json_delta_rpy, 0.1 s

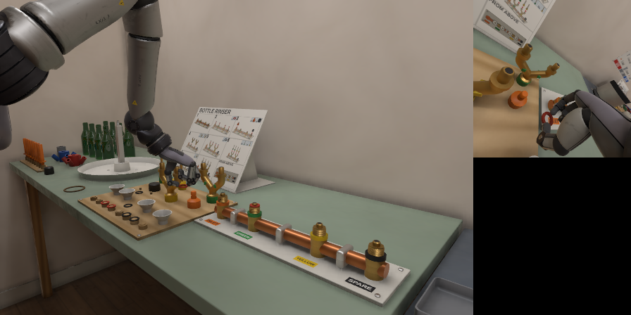R 434 -198 77, 2 2 -100, 61 -79 -1, 10, tips 15 23 91, 15 53 92, 6 37 56, -8 35 49. Base. Camera -184 -717 318, 85 49 -20, 50 -87 -1

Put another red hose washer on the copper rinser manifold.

{"arm": {"position": {"x": 4.8, "y": -16.0, "z": 1.7}, "rotation": {"roll": 0.0, "pitch": -0.3, "yaw": 3.9}, "grip": 0.00}}
